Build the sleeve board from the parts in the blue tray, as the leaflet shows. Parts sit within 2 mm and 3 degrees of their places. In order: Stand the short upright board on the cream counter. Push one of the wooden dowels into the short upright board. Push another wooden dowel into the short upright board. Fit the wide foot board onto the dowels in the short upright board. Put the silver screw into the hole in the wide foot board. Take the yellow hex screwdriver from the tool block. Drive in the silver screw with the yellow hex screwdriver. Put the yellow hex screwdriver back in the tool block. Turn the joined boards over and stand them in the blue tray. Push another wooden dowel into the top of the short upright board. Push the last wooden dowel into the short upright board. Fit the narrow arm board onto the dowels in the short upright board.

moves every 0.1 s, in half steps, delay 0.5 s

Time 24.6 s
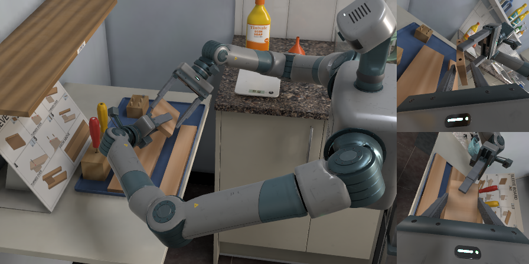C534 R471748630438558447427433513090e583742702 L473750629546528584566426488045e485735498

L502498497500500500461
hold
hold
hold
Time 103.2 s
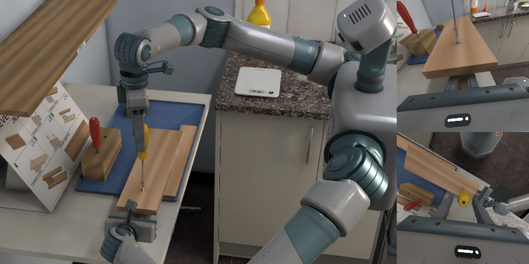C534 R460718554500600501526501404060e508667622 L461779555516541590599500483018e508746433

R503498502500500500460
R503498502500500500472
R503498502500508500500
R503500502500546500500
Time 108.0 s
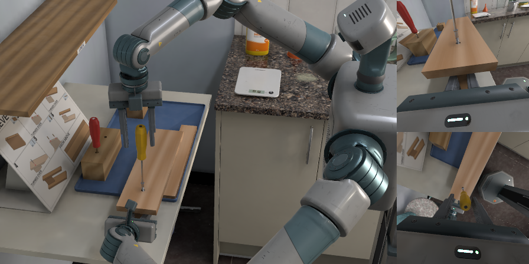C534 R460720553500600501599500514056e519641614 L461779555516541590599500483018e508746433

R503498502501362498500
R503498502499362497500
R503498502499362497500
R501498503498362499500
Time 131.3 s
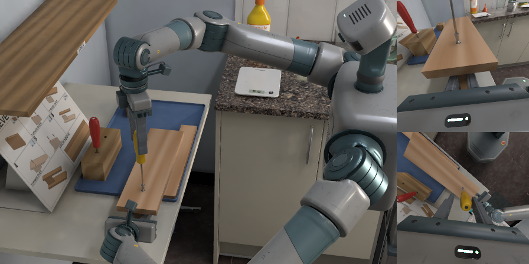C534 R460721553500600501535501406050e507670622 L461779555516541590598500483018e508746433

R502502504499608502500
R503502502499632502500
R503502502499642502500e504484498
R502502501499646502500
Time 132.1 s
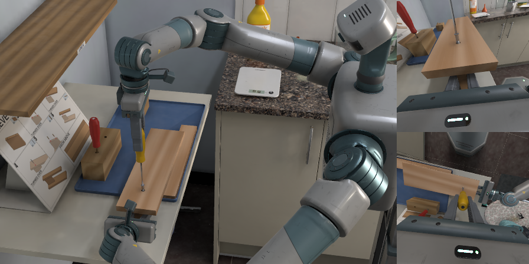C534 R460721554500600501480501402027e508668622 L461779555517541590598500482018e508746433

R502504501498646503500
R502504501498648503500e506478497
R502504501498648503500
R502504501498648503500
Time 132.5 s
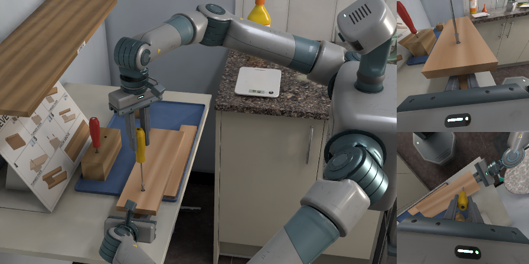C534 R460721554500600502416501446027e509665622 L461779555517540590598500482018e508746433

R502504501501646503500
R502504501501646503500
R502504501501646503500
R501504503500646504500
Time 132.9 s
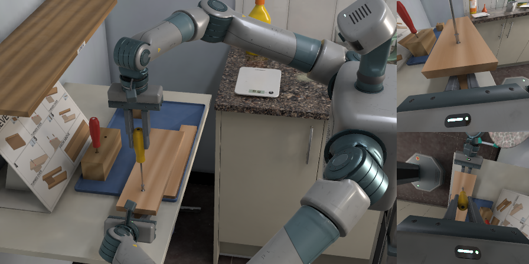C534 R460721554501600501403500524027e510662622 L461779555517540590598500482018e508746433

R501504503500648504500
R501504503500648504500
R501504503501648503500e512468484
R501504503501646503500
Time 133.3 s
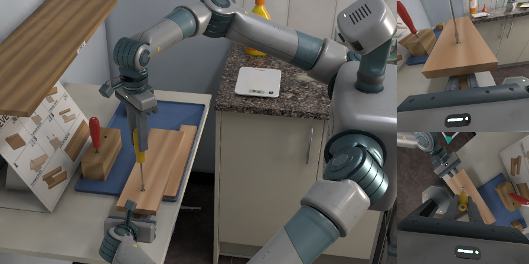C534 R460721553501600501450499586027e511658621 L461779555517540590598500482018e508746433

R501504503501646503500
R501504503501646503500
R501504503501648503500
R501504503501648503500
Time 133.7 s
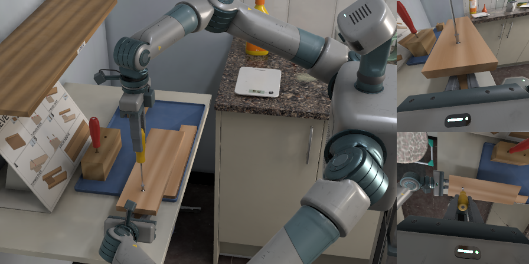C534 R460721553501600501528499596027e513653620 L461779555517540590598500482018e508746433

R501504503501624503500
R502504501501580503500
hold
hold
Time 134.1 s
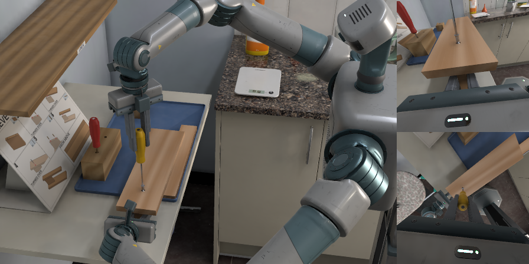C534 R460721553500600501588499547027e516647618 L461779555517540590598500482018e508746434

R501504503500508500500
hold
hold
R502504504499504502529
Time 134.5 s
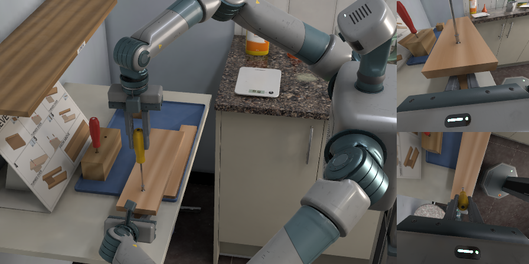C534 R460721553500600501599500488027e518643615 L461779555517540590598500482018e508746434

hold
hold
hold
hold
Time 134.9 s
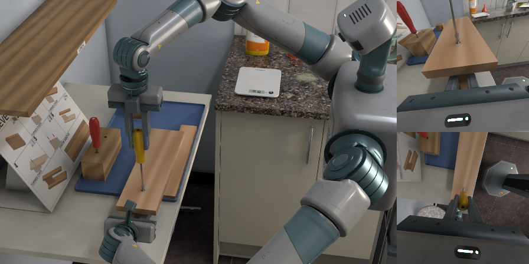C534 R460721553500600501599500485027e518642615 L461779555517540590598500482018e508746434

R502498501500472500500
R502498501501428498500
R503498502501390498500
R503498502501370498500
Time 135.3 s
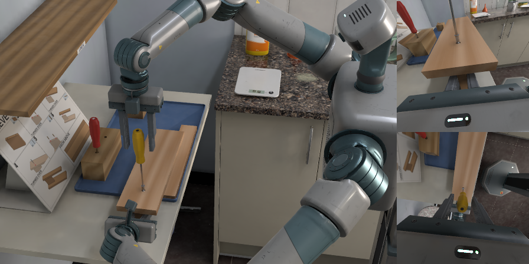C534 R460722554500600501599500484056e518642615 L461779555516540590598500482018e508746433

R503498502500362500500
R503498502500358500500
R501498503500358500500
R502498504501358498500
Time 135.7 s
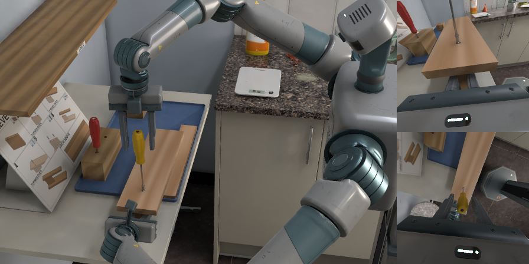C534 R460722553500600501600500506056e518644616 L461779555516541590598500483018e508746433

R501500503499358497500e486532504
R503498502499358497500
R503498502499356497500
R503498502500356500500
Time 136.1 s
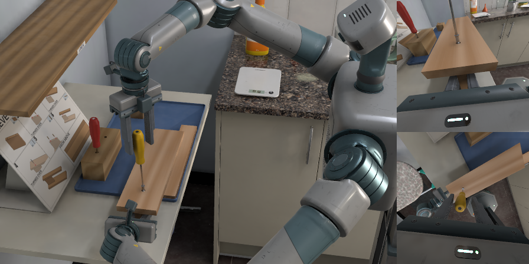C534 R460722553500600501567499574056e515649619 L461779555516541590598500482018e508746433

R502498501500358500500
R502498501500358500500
R502498501501358498500
R503498502501358498500
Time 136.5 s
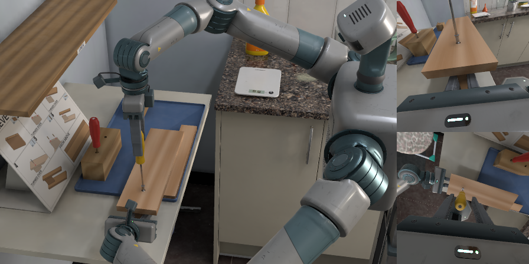C534 R460722554500600501493499600056e513654620 L461779555516541590598500482018e508746433

R503498502499358497500
R503498502499356497500
R503498502499356497500
R503498502500358500500
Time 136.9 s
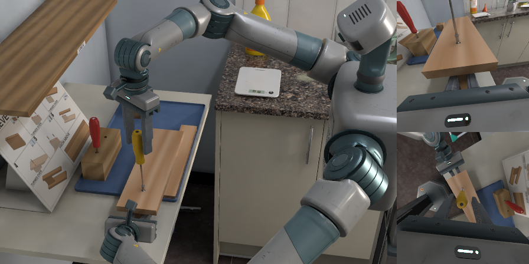C534 R460722554500600501423499563056e511659622 L461779555516541590598500482018e508746433

R502498501500358500500
R502498504500358500500e493516496
R502498501501358498500
R503498502501358498500
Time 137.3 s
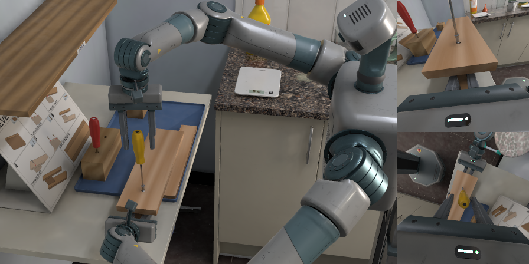C534 R460722553500600501401500487056e509663622 L461779555516541590598500483018e508746433

R503498502501356498500
R503498502501356498500
R502500501501384498500
R502500501500430500500
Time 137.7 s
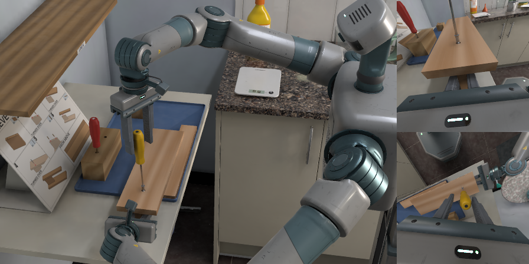C534 R460721554500600501441500420056e508667623 L461779555516541590598500483018e508746433

R503498502500468500500
R503498502500490500460
R502498504500498500460
R502498501500500500460
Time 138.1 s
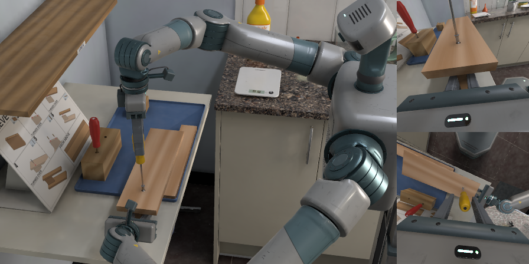C534 R460721554500600501517501401056e508669622 L461779555516541590598500483018e508746433

R502498501500500500473
hold
R503498502500528500500
R503500502499572502500
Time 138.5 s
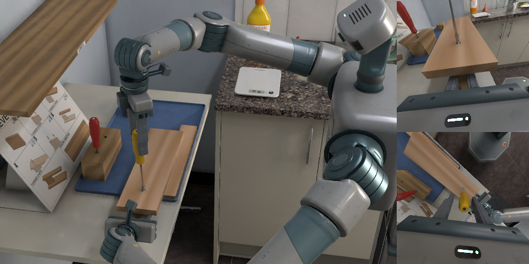C534 R460721554500600501538501407041e507670622 L461779555516541590598500483018e508746433

R503500502499612502500
R503502502499636502500
R503502502499644502500
R502502501499646502500e505480496
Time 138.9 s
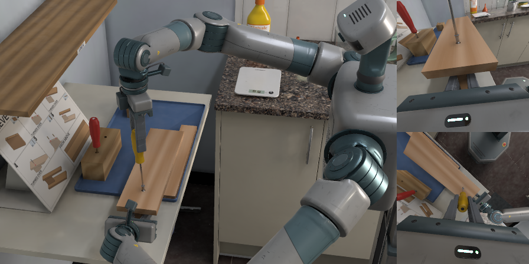C534 R460722553500600501537501407027e507670622 L461779555516541590598500482018e508746433

R502502501499646502500
R502502501499646502500
R502502501499646502500
R502502501498646503500
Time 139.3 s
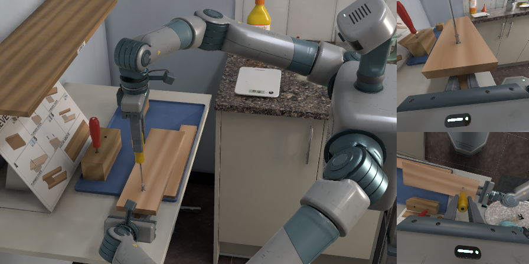C534 R460722554500600501480501402027e508669622 L461779555517541590598500482018e508746433

R502502501498648503500
R502502501498648503500
R502502501498648503500
R502502501500646504500
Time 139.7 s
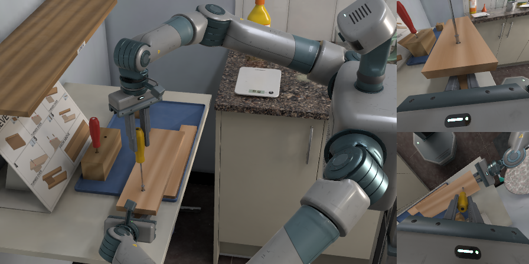C534 R460722554500600502416501446027e509665622 L461779555517541590598500482018e508746434

R502502501501646503500
R500502500501646503500
R501502503500646504500e508474491
R501502503500648504500
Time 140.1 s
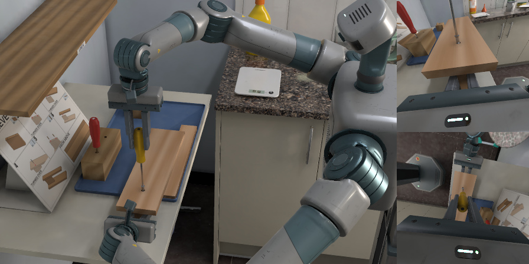C534 R460722554501600501401500514027e510662622 L461779555517541590598500481018e508746434

R501502503500648504500
R501504503501648503500
R501504503501646503500
R501504503501646503500
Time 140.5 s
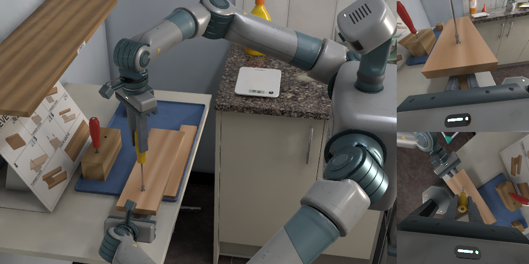C534 R460722553501600501450499587027e511659621 L461779555517540590598500481018e508746434

R501504503501646503500e514466480
R501504503501648503500
R502504501501648503500
R502504501501646503500
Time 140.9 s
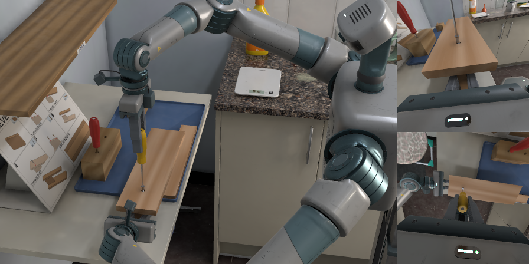C534 R460722553501600501529499596027e513654620 L461779555517540590598500481018e508746434

R501504503501618503500
R501504503502576501500
hold
hold
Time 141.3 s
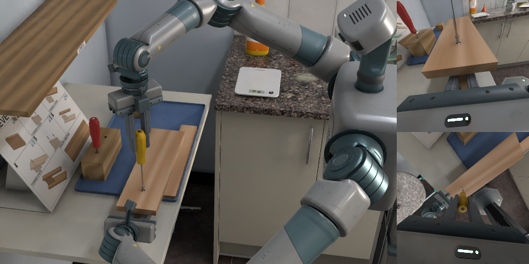C534 R460722553501600500589499545027e515648618 L461779555517540590598500481018e508746434

hold
hold
hold
hold
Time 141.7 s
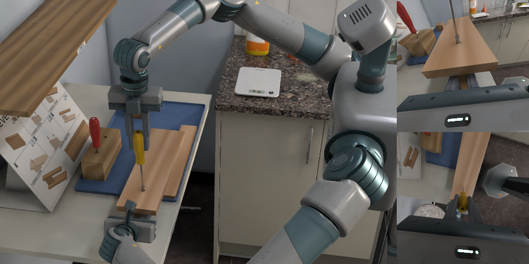C534 R460722553500600501599500488027e518644616 L461779555517540590598500481018e508746434

R502504504501504503529
hold
hold
R503496502500500500500
R503496502500486500500
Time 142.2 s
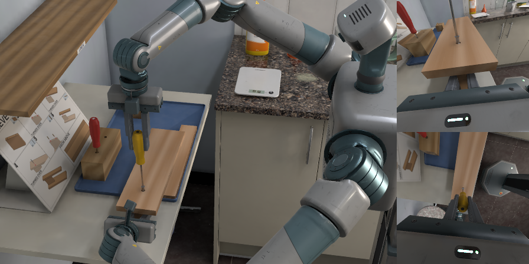C534 R460722553501600501599500485027e518643615 L461779555517540590598500481018e508746434

R502498501500446500500
R502498501501404498500
R503498502499374497500
R503498502499362497500
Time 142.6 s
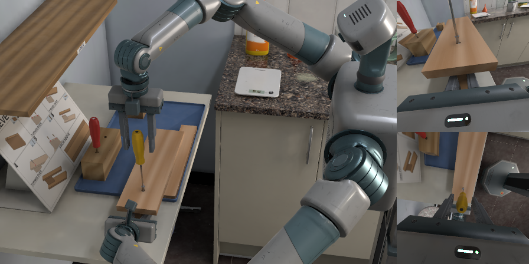C534 R460723554500600501599501484056e518643615 L461779555516540590598500482018e508746433

R502498504498360499500
R502498504500358500500
R501498503500358500500
R502498501500358500500
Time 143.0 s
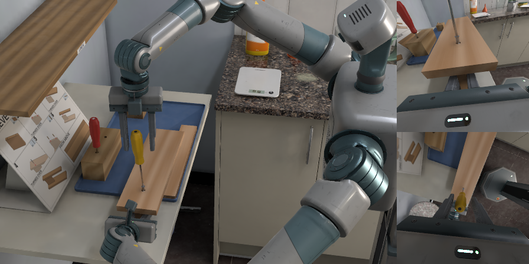C534 R460723553500600501600500508056e517645616 L461779555516540590598500482018e508746433

R502498501501358498500
R503498502501358498500
R503498502501358498500
R503498502499358497500e489528503
